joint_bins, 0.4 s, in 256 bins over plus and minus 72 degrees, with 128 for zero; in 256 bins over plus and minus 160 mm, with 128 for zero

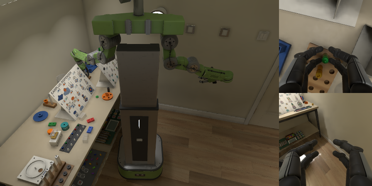R joints 88 7 58 10 103 -143 23, 264 -546 160, 67 51 -54, 60 -80 0, 40, tips 18 -28 147, 18 28 146, -18 28 146, -18 -28 147. L joints 49 24 29 30 45 -112 -7, 426 545 64, 2 -20 -98, -99 -10 0, 12, tips 18 15 146, 18 -14 146, -18 -17 147, -18 17 147. Torso joints 821. Base. Camera -1130 -43 1150, 77 3 -64, 3 -100 -1

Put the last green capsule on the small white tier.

128 128 128 128 128 128 128 82 128 128 128 128 128 128 128 128 128 128 128 128 128 124 134 133 135 117 136 30 128 128 128 128 128 128 128 129 128 128 128 128 128 128 128 128
